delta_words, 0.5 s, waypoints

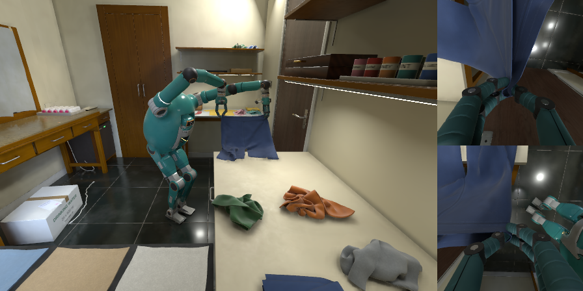R 24 325 1491, 1 100 0, -99 1 -10, 0, tips 0 -7 147, 12 1 146, -12 5 147. L 373 330 1532, 12 99 3, -10 -2 99, 0, tips 0 5 146, 12 -9 146, -12 -8 148. Base. Camera 1347, 0 36 93, 100 -1 0

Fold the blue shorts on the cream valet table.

R left 6 down 1 near 1 tipleft 1 open 1t500531480i500479487m500478487 L right 6 down 1 away 3 tipright 1t500471480i500523489m500526486 B493575481
